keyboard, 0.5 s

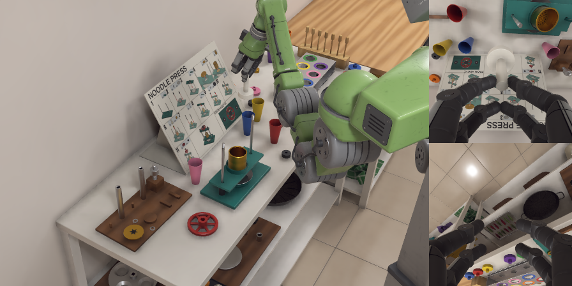R 608 1066 1547, -12 94 32, -94 0 -34, 40, tips 18 -28 146, 18 28 146, -18 28 147, -18 -27 147. L 96 886 1478, -27 95 16, -53 0 -85, 11, tips 18 15 147, 18 -12 147, -18 -7 145, -18 7 145. Base. Camera 1216, 1 62 79, 100 -1 0

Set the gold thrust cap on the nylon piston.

R> x1 L> x11 B 8 -117 14.5
